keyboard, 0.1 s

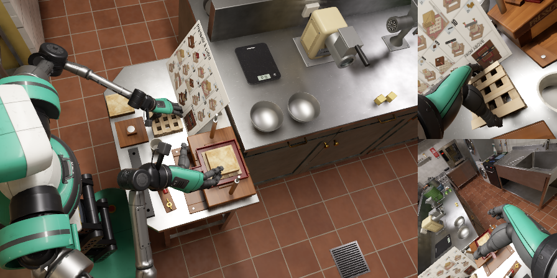R 59 888 352, 34 56 76, 84 18 -51, 96, tips 15 -12 123, 21 106 124, 4 106 125, -13 107 122, -28 104 102. L -69 1391 731, 0 100 0, -95 0 -31, 96, tips 16 23 117, 21 -118 117, 4 -118 118, -13 -118 115, -27 -107 100. Base. Camera 1424, 8 90 42, 100 -9 0

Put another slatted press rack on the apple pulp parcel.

-
